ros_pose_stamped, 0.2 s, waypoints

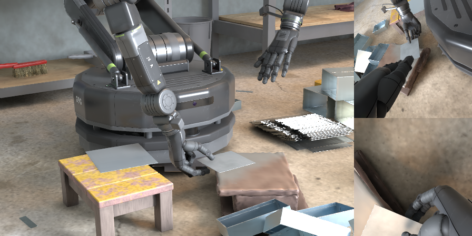R 400 -47 82, 15 88 -46, -8 -45 -89, 22, tips 15 28 125, 24 65 126, 6 66 125, -10 40 67, -21 39 59. L 287 281 262, -6 13 -99, -41 90 14, 29, tips 55 -104 75, 26 -142 100, 4 -153 102, -18 -145 97, -39 -121 88. Camera 1593 -786 657, -84 46 -30, 49 87 -2
right_pose: {position: {x: 0.3999, y: -0.0470, z: 0.0822}, orientation: {x: -0.850, y: 0.073, z: -0.044, w: 0.520}}
right_gripper: {position: 0.0220}
right_thumb: {thumb_x: 0.0153, thumb_y: 0.0285, thumb_z: 0.1248}
right_index: {index_x: 0.0238, index_y: 0.0653, index_z: 0.1255}
right_middle: {middle_x: 0.0063, middle_y: 0.0656, middle_z: 0.1253}
right_ring: {ring_x: -0.0098, ring_y: 0.0402, ring_z: 0.0665}
right_little: {little_x: -0.0209, little_y: 0.0389, little_z: 0.0592}
left_pose: {position: {x: 0.2866, y: 0.2810, z: 0.2616}, orientation: {x: 0.214, y: -0.974, z: -0.069, w: 0.017}}
left_gripper: {position: 0.0286}
left_thumb: {thumb_x: 0.0554, thumb_y: -0.1038, thumb_z: 0.0746}
left_index: {index_x: 0.0265, index_y: -0.1416, index_z: 0.0995}
left_middle: {middle_x: 0.0044, middle_y: -0.1533, middle_z: 0.1022}
left_ring: {ring_x: -0.0179, ring_y: -0.1448, ring_z: 0.0969}
left_little: {little_x: -0.0393, little_y: -0.1206, little_z: 0.0882}

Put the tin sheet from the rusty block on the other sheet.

right_pose: {position: {x: 0.4005, y: -0.0464, z: 0.0829}, orientation: {x: -0.850, y: 0.073, z: -0.045, w: 0.520}}
right_gripper: {position: 0.0191}
right_thumb: {thumb_x: 0.0153, thumb_y: 0.0320, thumb_z: 0.1248}
right_index: {index_x: 0.0238, index_y: 0.0623, index_z: 0.1255}
right_middle: {middle_x: 0.0063, middle_y: 0.0632, middle_z: 0.1254}
right_ring: {ring_x: -0.0100, ring_y: 0.0401, ring_z: 0.0661}
right_little: {little_x: -0.0214, little_y: 0.0389, little_z: 0.0599}
left_pose: {position: {x: 0.2864, y: 0.2810, z: 0.2620}, orientation: {x: 0.214, y: -0.974, z: -0.069, w: 0.016}}
left_gripper: {position: 0.0280}
left_index: {index_x: 0.0273, index_y: -0.1444, index_z: 0.0957}
left_middle: {middle_x: 0.0047, middle_y: -0.1524, middle_z: 0.1029}
left_ring: {ring_x: -0.0180, ring_y: -0.1448, ring_z: 0.0969}
left_little: {little_x: -0.0397, little_y: -0.1231, little_z: 0.0846}
